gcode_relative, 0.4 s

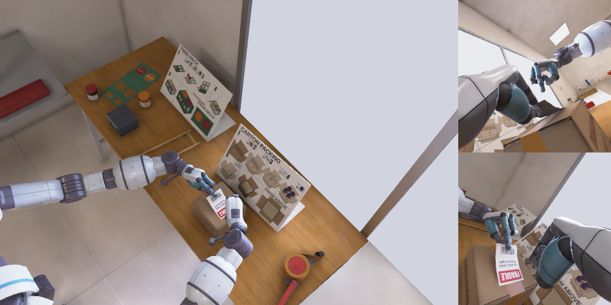R 920 -289 203, 33 40 -85, 54 66 52, 0, tips 30 55 100, 26 59 154, 8 54 93. L 914 -180 153, 26 -87 -43, -13 41 -90, 0, tips 22 -48 152, 25 -63 155, 9 -56 79. Base. Camera 369 -836 1828, 37 39 -84, 78 -63 5

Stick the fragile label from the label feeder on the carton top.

T1 G91 G1 X0.7 Y19.3 Z-48.0 A0.1 B0.0 C0.2 S0.0
T2 G91 G1 X0.2 Y2.2 Z-4.5 A0.0 B0.0 C0.0 S0.3
